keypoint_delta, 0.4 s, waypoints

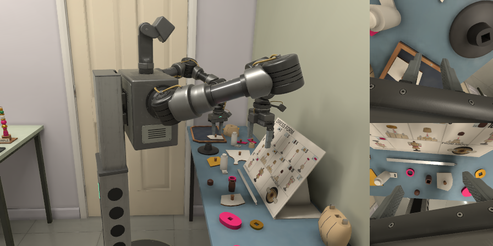R 305 391 1034, 0 100 0, 36 0 -93, 110. L 203 546 1551, 0 100 0, -89 0 -45, 36. Base. Camera 627, 1 30 95, 100 -2 0

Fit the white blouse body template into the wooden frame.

R500500500 L597514360499500497497500500 B500500500
